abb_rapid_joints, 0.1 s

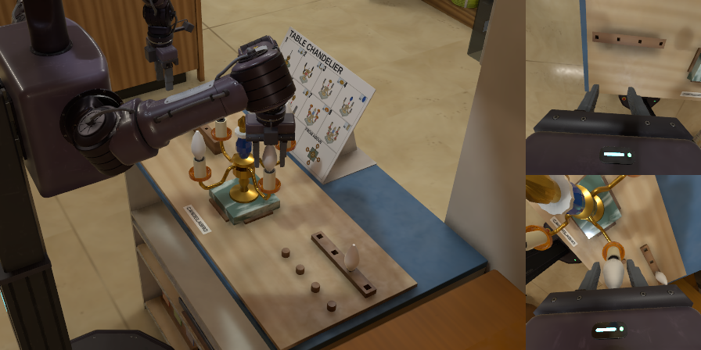R joints 118 28 -122 104 -67 19 100, 473 -126 1032, 0 -1 -100, 89 -46 0, 48. L joints 130 69 -138 112 -76 9 -51, 420 364 1010, 0 0 -100, 1 -100 0, 52. Torso joints 793. Base. Camera -199 -1228 2022, 40 67 -62, 86 -50 1
T_ROB_R: MoveAbsJ [117.9,28.0,-121.9,104.1,-67.3,19.2,100.4], vmax, fine, tool0;
T_ROB_R: g_MoveTo 48.4;
T_ROB_L: MoveAbsJ [129.7,68.9,-137.5,111.6,-76.0,8.7,-51.5], vmax, fine, tool0;
T_ROB_L: g_MoveTo 51.9;
Set_torso [793.4];
Set_base [0.0,0.0,0.0];

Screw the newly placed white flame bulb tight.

T_ROB_R: MoveAbsJ [120.8,26.6,-125.5,105.1,-63.8,20.6,75.3], vmax, fine, tool0;
T_ROB_L: MoveAbsJ [129.6,68.9,-137.6,111.6,-75.9,8.7,-51.5], vmax, fine, tool0;
